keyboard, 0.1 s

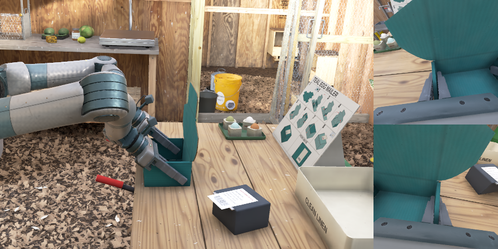R 14 634 1271, 77 64 9, 12 0 -99, 9. L -12 616 1468, 76 64 10, 12 0 -99, 12. Base. Camera 1510, 2 33 94, 100 -5 0

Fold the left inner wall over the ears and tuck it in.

R> x9 L> x12
